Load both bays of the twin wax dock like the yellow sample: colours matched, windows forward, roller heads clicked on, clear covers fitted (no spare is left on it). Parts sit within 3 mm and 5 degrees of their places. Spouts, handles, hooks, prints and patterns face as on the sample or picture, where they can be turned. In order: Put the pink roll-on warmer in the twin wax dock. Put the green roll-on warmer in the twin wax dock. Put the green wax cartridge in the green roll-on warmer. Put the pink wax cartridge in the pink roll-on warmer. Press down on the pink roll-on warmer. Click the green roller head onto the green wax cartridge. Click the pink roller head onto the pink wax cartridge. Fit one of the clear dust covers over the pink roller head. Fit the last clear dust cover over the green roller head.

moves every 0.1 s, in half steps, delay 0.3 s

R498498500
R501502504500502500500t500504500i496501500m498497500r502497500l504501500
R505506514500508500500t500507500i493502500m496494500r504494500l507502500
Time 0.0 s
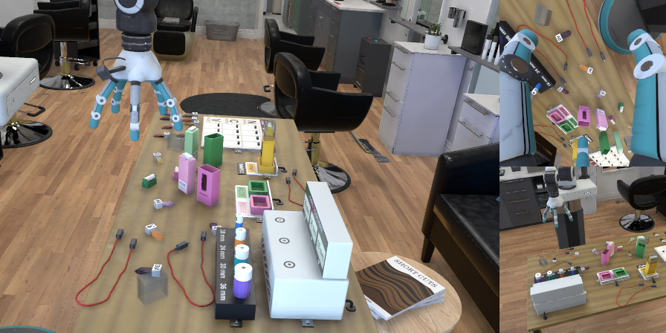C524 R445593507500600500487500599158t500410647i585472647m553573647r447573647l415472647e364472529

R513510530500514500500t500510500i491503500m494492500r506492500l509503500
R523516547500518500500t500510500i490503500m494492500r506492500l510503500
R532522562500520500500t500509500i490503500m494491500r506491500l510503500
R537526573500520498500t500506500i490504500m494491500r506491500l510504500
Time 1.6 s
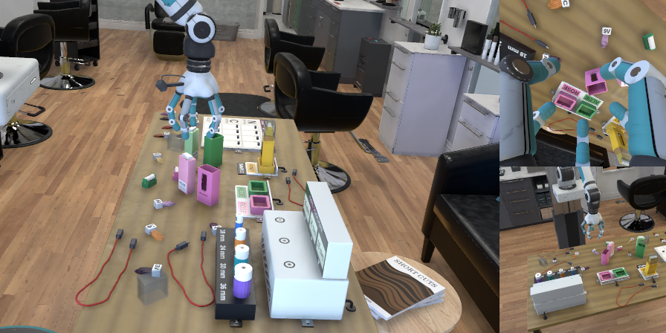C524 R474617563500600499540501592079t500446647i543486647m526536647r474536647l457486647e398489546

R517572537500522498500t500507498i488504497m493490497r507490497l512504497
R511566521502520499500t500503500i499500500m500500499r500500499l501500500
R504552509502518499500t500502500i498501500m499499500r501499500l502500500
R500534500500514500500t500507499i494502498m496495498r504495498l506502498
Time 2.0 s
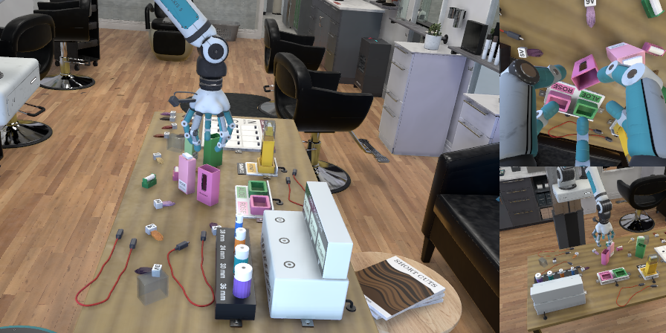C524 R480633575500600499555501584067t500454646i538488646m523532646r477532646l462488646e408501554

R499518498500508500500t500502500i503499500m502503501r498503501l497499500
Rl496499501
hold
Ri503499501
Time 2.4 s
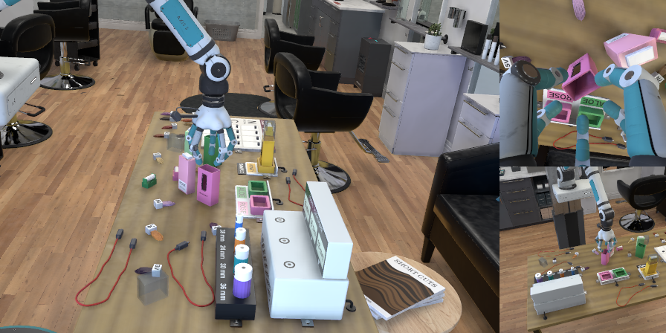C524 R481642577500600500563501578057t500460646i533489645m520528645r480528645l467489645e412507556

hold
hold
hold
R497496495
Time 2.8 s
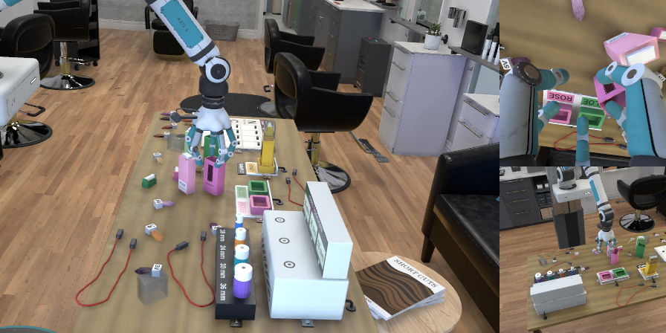C524 R481642576500600500563500577066t500459646i539487646m524533647r476533647l461487647e412507555

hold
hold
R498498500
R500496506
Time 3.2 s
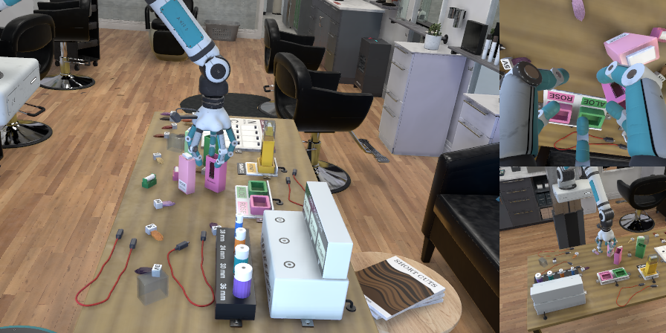C524 R481642576500600500563500577067t500459646i540487647m524533647r476533647l461487647e412506555

R502492517
R504486532
R505482545
R510482560500498498500
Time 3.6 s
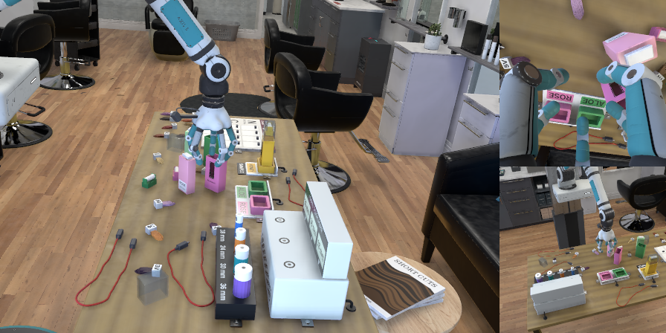C524 R481641578500600500563500578067t500459646i540487647m524533647r476533647l461487647e412507556

R512484567
R510500558
R506516543
R505522522502498500500
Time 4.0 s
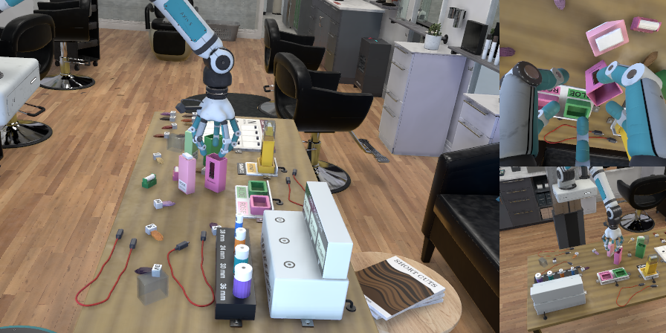C524 R484638591501600500563500578067t500459646i540487647m524533647r476533647l461487647e412509562

R500518506
R498508500
hold
hold
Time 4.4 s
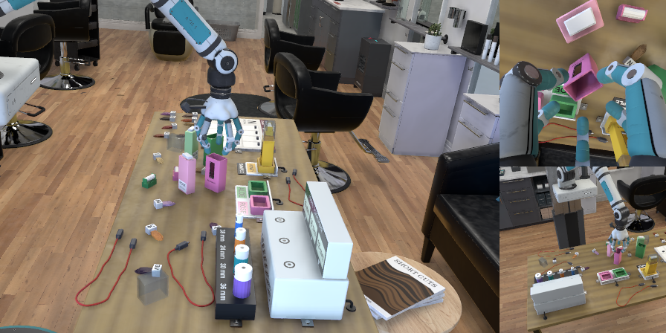C524 R485642597500600500562500579067t500459646i540487647m524533647r476533647l461487647e414514565

hold
R499514496500502500500
R499530496500504500500
R499534498500504500500
R499530498
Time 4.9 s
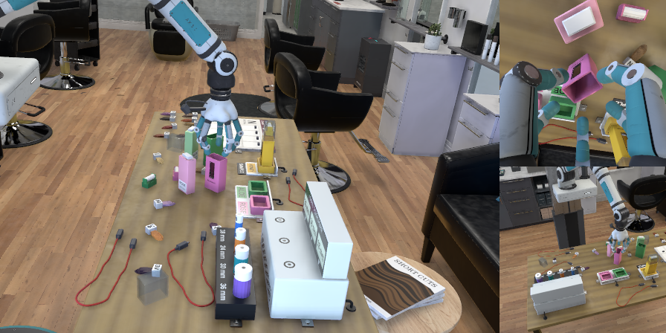C524 R485643598500600500562500578067t500459646i540487647m524533647r476533647l461487647e414515566

R499522498
R499514498
hold
hold
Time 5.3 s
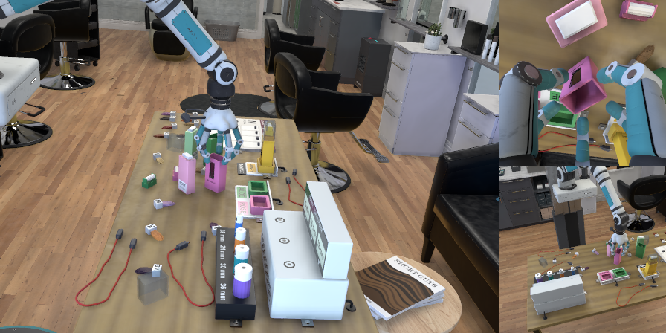C524 R485650597500600500564500577067t500459646i539487647m524533647r476533647l461487647e416519567

Rt500501500i498500500m499499500r501499500l502501500
Rt500504500i495501500m497496500r503496500l505502500
hold
Rt500504500i495502500m497496500r503496500l505501500
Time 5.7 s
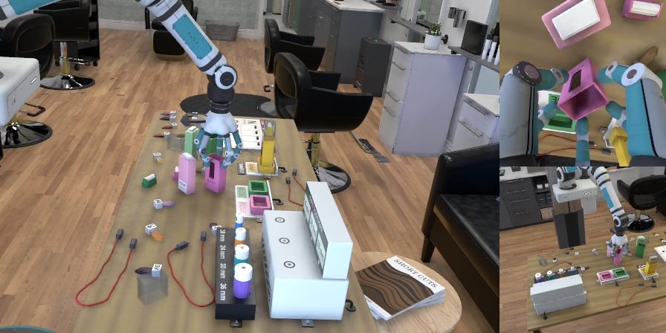C524 R485652597500600500564500577066t500459646i539487647m524533647r476533647l461487647e416520567

Rt500504500i495502500m497496500r503496500l505501500
Rt500504500i500501500m497496500r503496500l501500500
Rt500504500m497496500r503496500
Rt500504500i500499499m497496500r503496500
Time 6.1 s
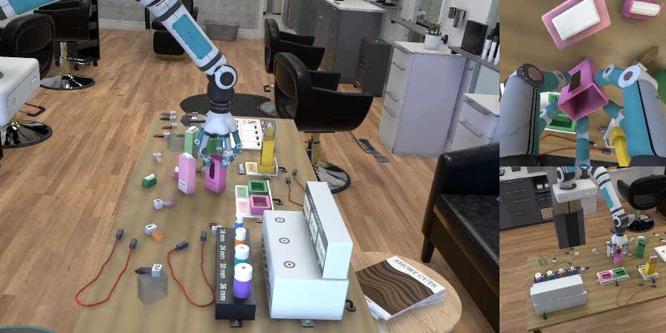C524 R485652597500600500564500577056t500464646i535489647m521529647r479529647l465489647e416520567

Rt500504500m497496500r503496500
Rt500504501m497496500r503496500
Rt500504500m497496500r503496500
Rt500505500i500501500m497496500r503496500
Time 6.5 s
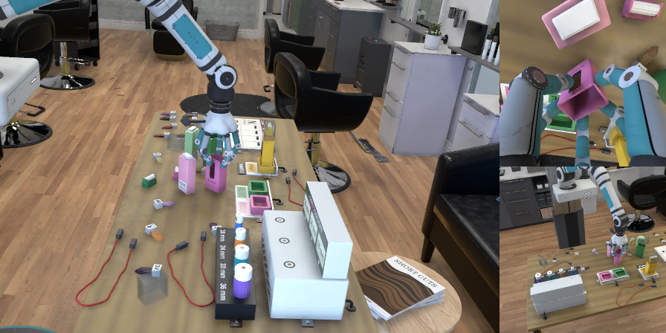C524 R485652597500600500564500577045t500469646i536488647m518524647r482524647l465489647e416520567

Rt500505500m497495500r502498500
Rt500503499i496502499m498496498r502496498l505502498
Rt500506497i490503497m494492495r506491495l512504496
Rt500510494i485504494m491487491r509487492l517505493
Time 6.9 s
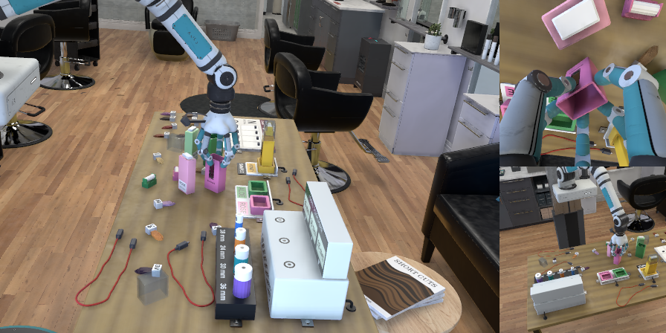C524 R485652597500600500564500577038t500473647i536488647m515522648r484522647l465489647e416520567

Rt500511495
R499486498500502498500t500511495i486504495m494489494r507488493
R499472498500506500500r505488494
R502456492500514500500m495489495
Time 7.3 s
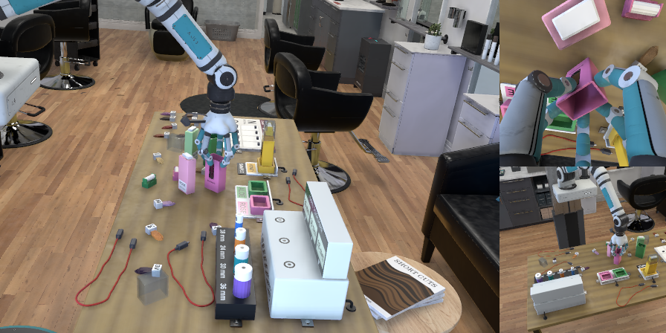C524 R485652597500600500564500577034t500473646i534489646m513520645r487520646l467490646e417520567

R510446486500522500500
R528440472500528500500
R546444458500532500500
R559458447500534502500m496488495r504488495
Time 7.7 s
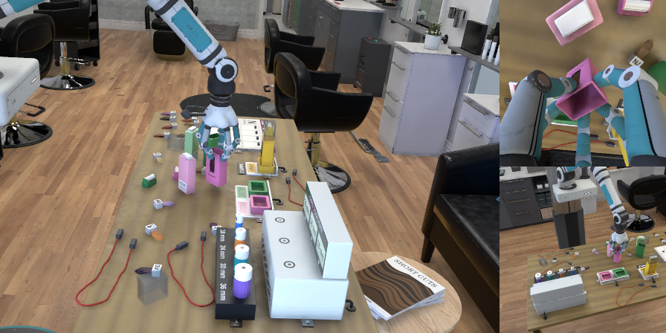C524 R487644596500600500571500570034t500473646i534489646m513520645r487520645l467490646e414515565

R564476442500534502500
R567490438500532500500t500511495r503487495
R567496438500532500500
R567502440500534500500
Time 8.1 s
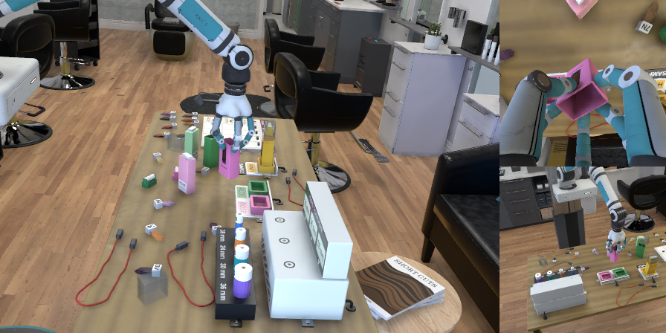C524 R499635586499600500587501550034t500473646i534489646m513520646r487520646l467490646e418516559

R562510443500534500500
R549520453500532500500
R535524466498530500500i486504495m497488495r502487494l515504494
R519522480499526498500
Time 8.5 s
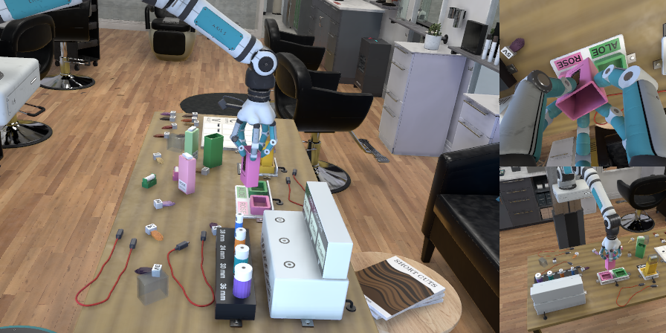C524 R514636573498600500596502526034t500473646i534489646m513520646r487520646l467490646e425528553

R506518491500518498500
R501508496500510500500
hold
R499496498500500498500
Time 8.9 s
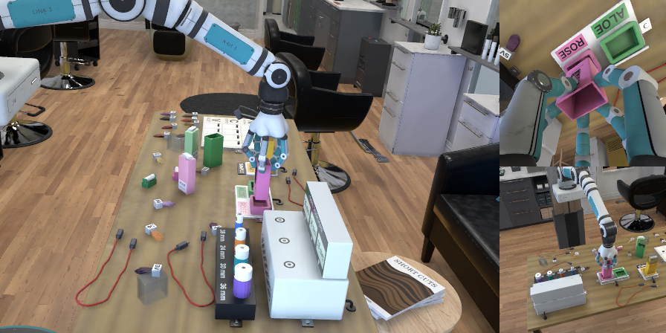C524 R519641568498600500600502507034t500473646i534489646m513520646r486520646l468489646e428537550

Rm498488495r502487495
hold
R496498499
R496506499
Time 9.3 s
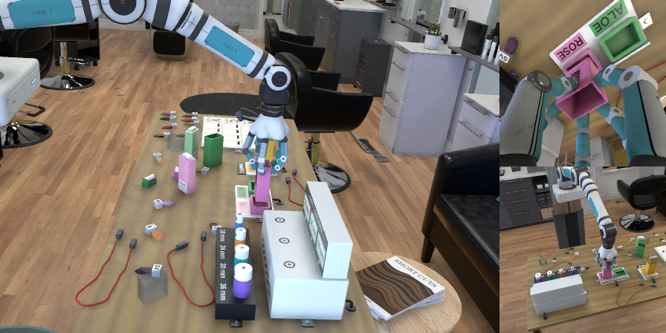C524 R519642568499600500600501506034t500473646i534489646m513520646r486520646l468489646e428537550

R497514497501500502500
R497516497m499488496r501487495
R499514498
R499516498
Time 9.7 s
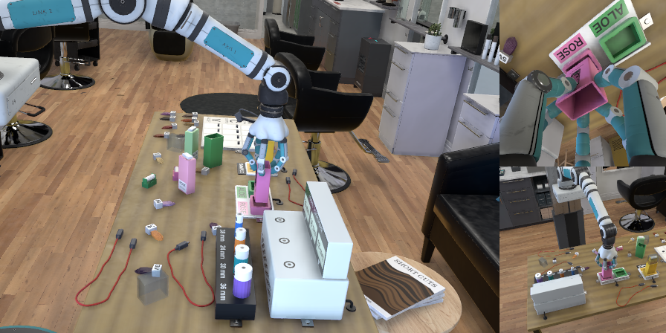C524 R519644568498600500600502506034t500473646i534489646m513520646r486520646l468489646e429539550

R497518497
R497518497
R497514497
Ri485504495m500488495r500487495l516504494
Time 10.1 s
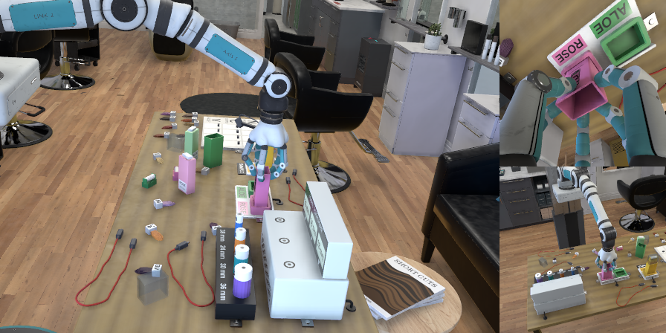C524 R519648568498600500600502506034t500473646i534489646m513520646r486520646l468489646e429542550

hold
R499500498
hold
hold
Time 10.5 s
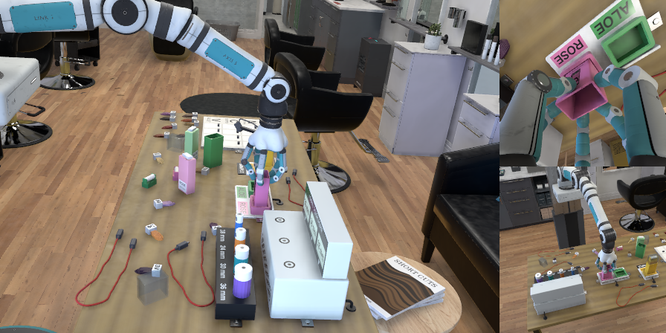C524 R519650568498600500600502506034t500473646i534489646m513519646r486519646l468489646e429543550

Rt500509496i489503496m499493497r502492497l511503496
Rt500503499i496501499m500497499r500497499l504501499
R496498499t500499500i501500500m501500500r499500500l499500500
R496496499m501500500r499500500
R499496498t500499500i501500500m501500500r499500500
R499494498m501501500r499501500l500500499
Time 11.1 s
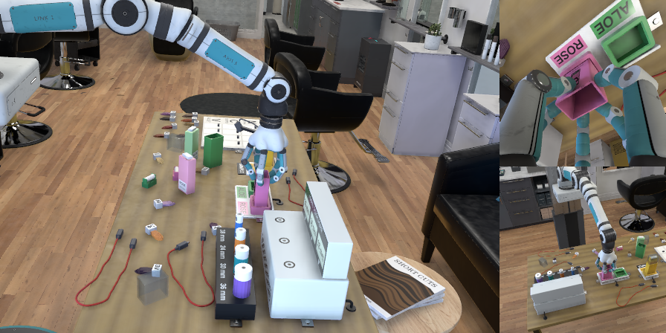C524 R519650568498600500600502506036t500472647i535489646m514520646r486520646l466489646e429543550

R497482497t500497500i503499500m502502500r498502500l498499500
R496468501500502500500t500492499i507497500m507508500r493508500l493498500
R488458514500506500500t500489499i510497500m509511500r491511500l490497500
R479456534500512498500m508510500r492510500l492498500
R465464559500518498500t500495500i504499500r495507500l496499500
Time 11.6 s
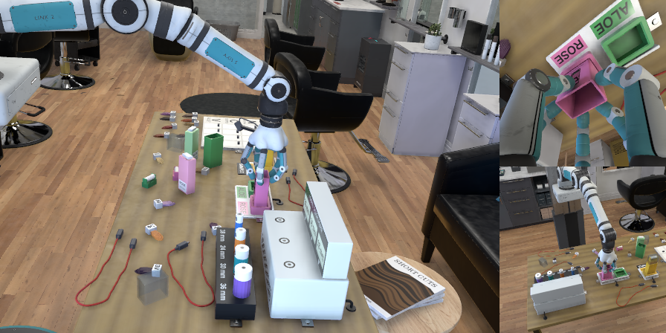C524 R519647568498600500600502505040t500469647i537488646m515522646r484522646l465488646e429541550

R454478577500524500500i500500501l500500501
R449488586500526500500i498500500l502501500
R449494588500526500500i497501500l503501500
R451496587500528500500i497501500m501501501l503501500
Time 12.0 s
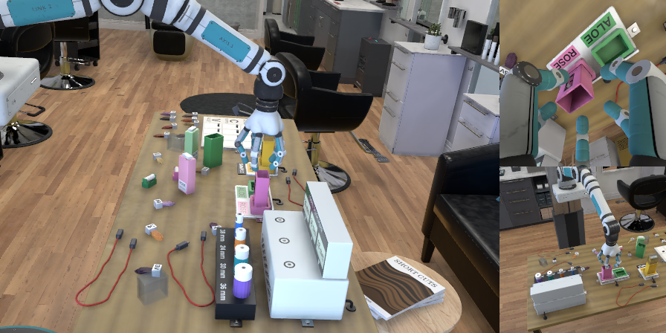C524 R514639578499600500600501494065t500459646i546485646m523532646r476533646l456486646e425530556

R449498586500528500500i497501500l503501500
R449498588500526500500i497501500
R449498588502526500500i497501500
R449500586502526499500
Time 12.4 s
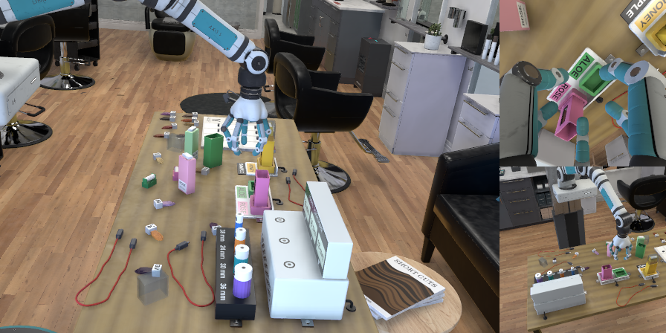C524 R503639598499600500596501473067t500459646i543486647m524533646r475533646l459487647e420526566

R449502586500526498500
R451502587500526500500
R452506585500528500500
R457510572500528500500
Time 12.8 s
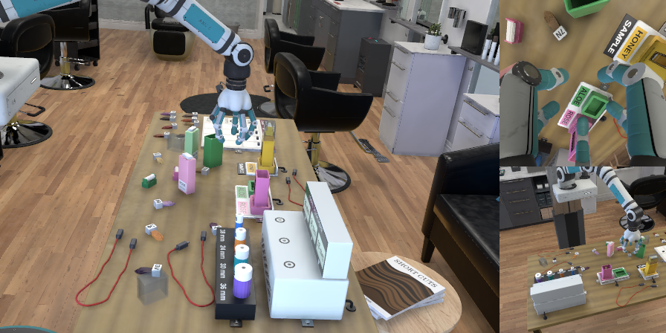C524 R492639618500600500589500455067t500459646i540487647m525534647r475533646l461487647e415525576

R465512557500526500500
R476512537502520499500
R485514519502514499500
R495506505
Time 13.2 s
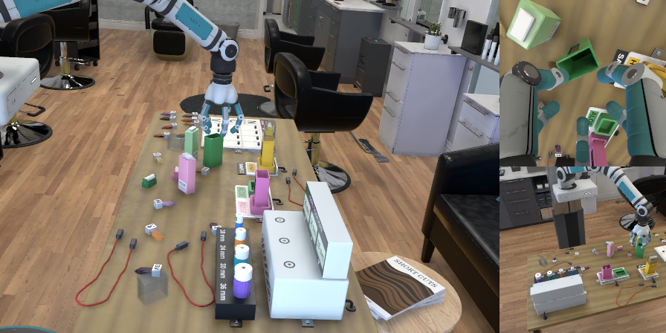C524 R483641636500600499578500437067t500459646i540487647m525534647r475533646l461487647e411528584

R498500500500502500500
hold
hold
R497508497502502500500
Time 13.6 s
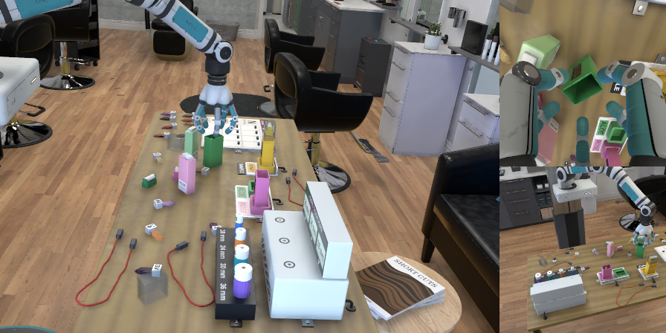C524 R481644640500600500572500430067t500459646i540487647m525534647r475533646l461487647e410530586

R497520497502504500500
R497528497
R499528498
R499522498
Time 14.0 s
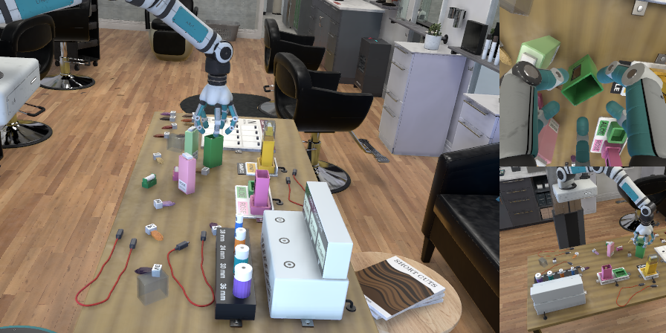C524 R480645640500600500571500429067t500459646i540487647m525534647r475533646l461487647e411531586

R497512497
R497504497
hold
R499498498t500501500i498500500m498498499r501499500l502501500
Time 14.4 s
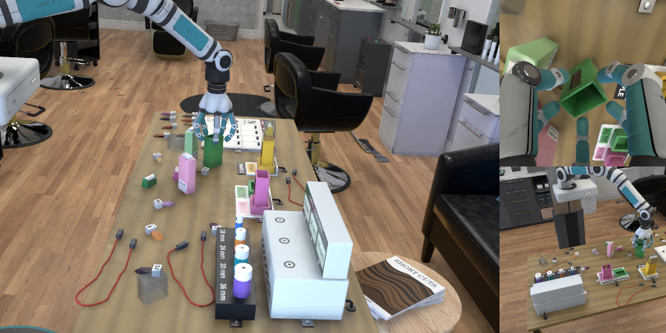C524 R480651640500600500570500429067t500459646i540487647m525534647r475533646l461487647e411535587

Rt500504500i495501500m497495499r503497500l505502500
Rm497495500
Rt500504500i496502500m497496500r502497500l505501500
Rt500504500i495502500m497497500r502497500l505501500
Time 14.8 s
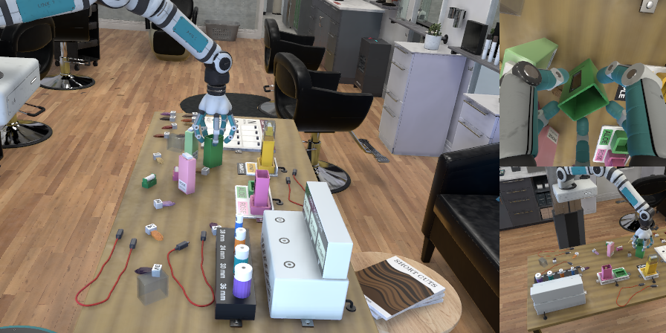C524 R480652640500600500570500429064t500460646i538487647m523532646r476533646l462488647e411535587

Rt500504500i500501500m497496500r502497500l502500500
Rt500504501r502497501l500500499
Rt500504500m497496500r502497500l500500499
Rt500504500m497496500r503496500
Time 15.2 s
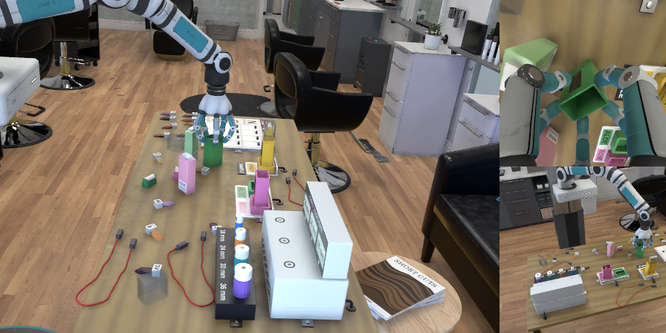C524 R480652640500600500570500429054t500465646i535489647m520528646r479529646l466489647e411535587

Rt500505500m497496500r503496500
Rt500505500m497496500r503496500l500500501
Rt500505500m497495500r503496500l500500501
Rt500505500m497495500r503496500l500500501
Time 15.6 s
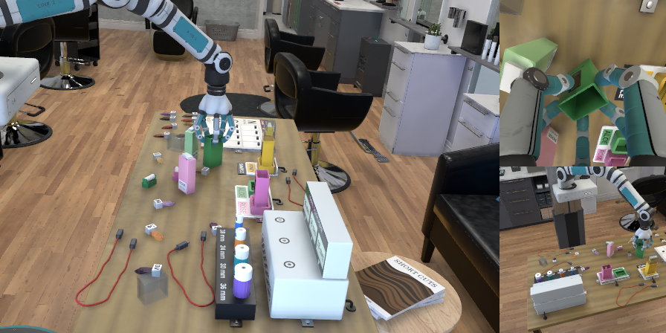C524 R480652640500600500570500429045t500470646i536489647m517524647r482525647l465489646e411535587

Rt500499500m500499500r501498500l500500499
Rt500504498i493501498m496494497r503495497l507502497
Rt500509496i488503496m493490494r506491495l513504495
R499496498t500512494i484505494m490487492r508488493l516505494
R499484498m492488493
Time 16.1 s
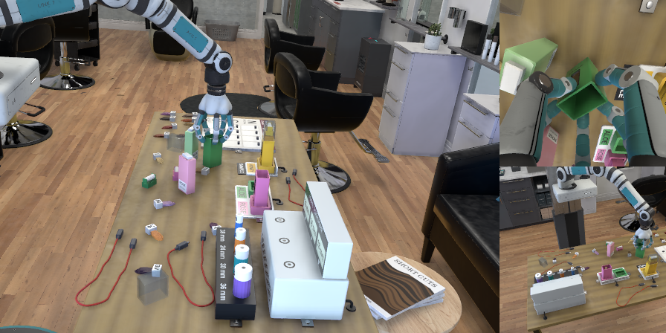C524 R480652640500600500570500429039t500472647i535489647m516522647r484522647l465489646e411535587

R499470496500496500500i486504495
R505454489500488500500t500511495m494487494l515504495
R514442479500480500500i486503495r505489495
R529438458500474500500
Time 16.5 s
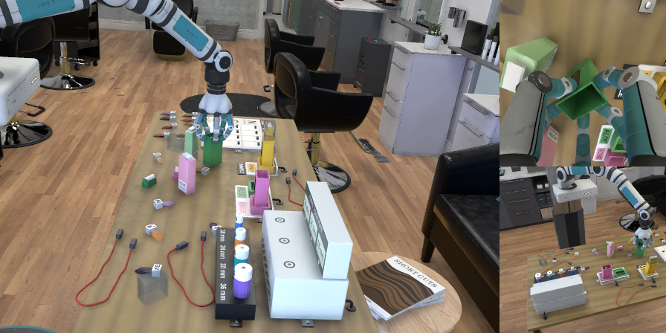C524 R480649640500600500571500430035t500474646i534490646m513521646r486521645l467489646e411533586

R542444440500470500500
R551458428500470502500m495487493r504489495
R556470423500470502500
R559482422500470500500
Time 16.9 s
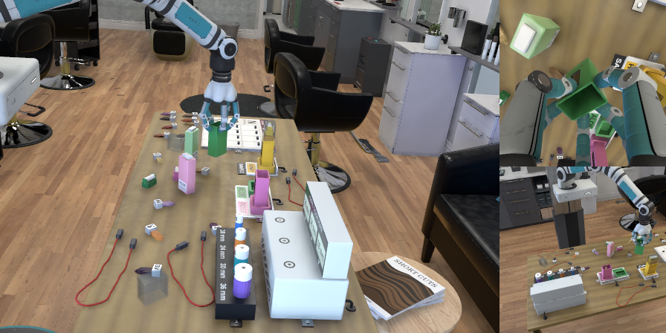C524 R487637632500600500583500444035t500474646i534490646m513521646r486521645l467489646e412526581

R559488420500470500500
R557492420500472500500i486503495m496487494l515503494
R557496420500472500500
R557506421500470500500
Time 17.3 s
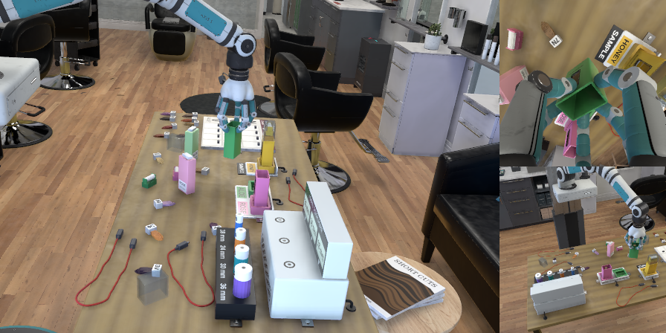C524 R500633615499600500594501465035t500474646i534490646m513520646r486521645l467489646e418527572

R554514425500470500500
R544524439500470500500m496487494r503489496
R532530456500472500500
R515530475500476500500
